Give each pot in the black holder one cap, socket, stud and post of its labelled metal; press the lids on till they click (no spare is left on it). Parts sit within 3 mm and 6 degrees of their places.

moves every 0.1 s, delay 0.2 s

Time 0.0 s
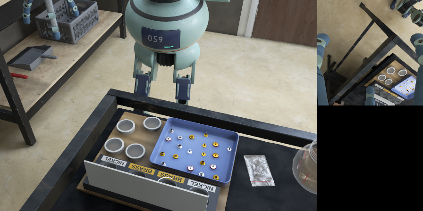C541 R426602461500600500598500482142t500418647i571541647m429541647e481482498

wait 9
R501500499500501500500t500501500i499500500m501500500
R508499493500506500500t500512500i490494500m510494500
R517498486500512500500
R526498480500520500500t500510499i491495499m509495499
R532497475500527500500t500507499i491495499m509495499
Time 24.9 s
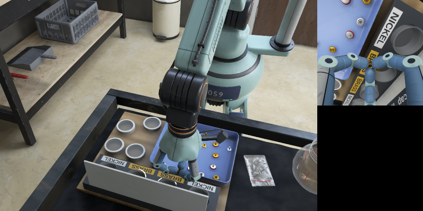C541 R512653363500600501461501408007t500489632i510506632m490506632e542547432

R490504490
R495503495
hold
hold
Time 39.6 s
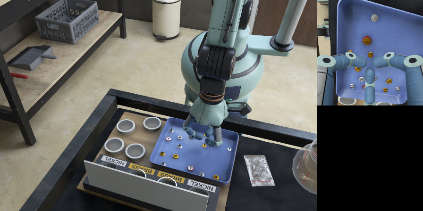C541 R534659396500600500441500420012t500486632i512507632m488507633e553530450

R500511500
R500508499
hold
R500501500
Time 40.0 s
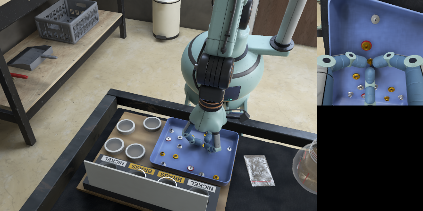C541 R534664396500600500441500420012t500486632i512507632m488507633e552532447

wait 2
Rt500505500i496498500m504498500
hold
Rt500505500i496498500m505498500
Rt500500499i499500499m501500499
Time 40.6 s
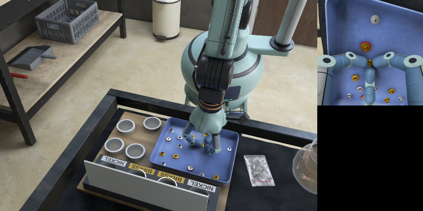C541 R534664396500600500441500420008t500488632i510506633m489506633e552532447

Rt500503497i495497495m506497495
Rt500507495i490494492m510494492
Rt500509495i488493491m512493491
Rm510494493
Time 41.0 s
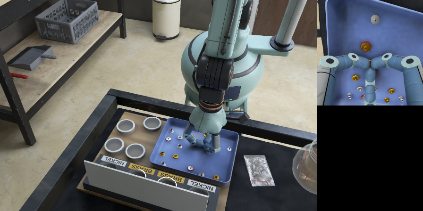C541 R534664396500600500441500420001t500491631i507504631m493504631e552532447

Ri490495494
Ri490495493m510494492
hold
hold
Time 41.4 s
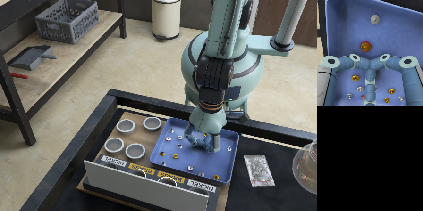C541 R534664396500600500441500420000t500492631i506503631m494504631e552532447

R499493500
R497485498500499500500
R490477494500498500500
R482475487500496500500
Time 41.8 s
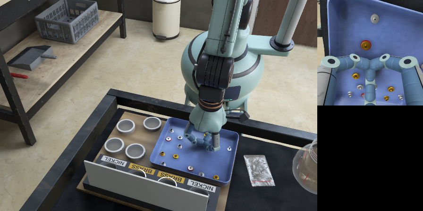C541 R534661396500600500441500419000t500492631i506503631m494504631e552531448

R469481478500494500500
R457489470500492500500
R450496465500490500500
R449499464500489500500
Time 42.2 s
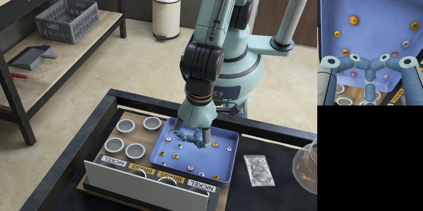C541 R521652387500600500448500414000t500492631i506503631m494504631e548532447

R450500465499490501500
R455500469499491501500
R463501475500494501500
R470502478500495501500
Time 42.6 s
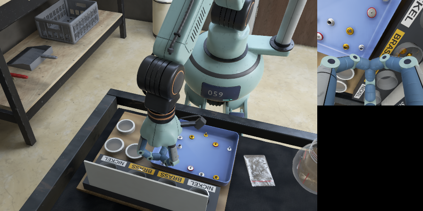C541 R499652372501600500462501407000t500492631i506503631m494504631e537544436

R479503484
R486504490499499500500
R493503496
hold
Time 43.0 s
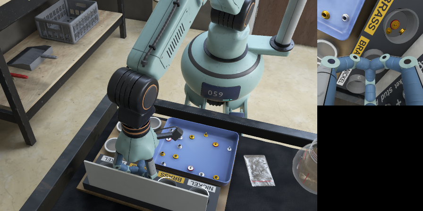C541 R489653365500600500466501406000t500492631i506503631m494504631e531553431

hold
R500499500t500506496i493496495m508495494
R500499499t500502498i497499498m503498498
R500499500t500499500i501500500m499500500
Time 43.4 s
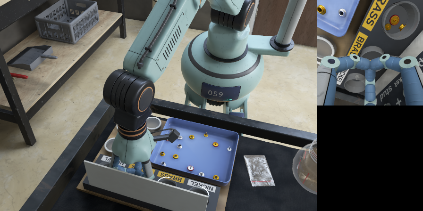C541 R489654365500600500466500406000t500492631i506503631m494504631e531553431

R501498501t500497500i503502500m497502500
R505497505t500495500i504502500m496503500
R510497511500501500500t500491500i508505500m492504500
R516498518500503500500t500494501i507504501m494503501
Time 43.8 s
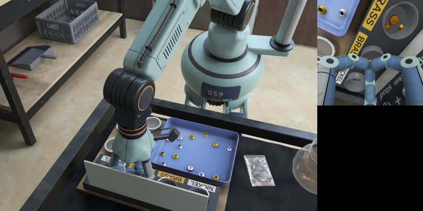C541 R489653365500600500466500406004t500489631i508505631m491506631e531552432

R521499524500506500500
R528500530500509500500
R533500536500511500500i501500501
R534500538501512500500
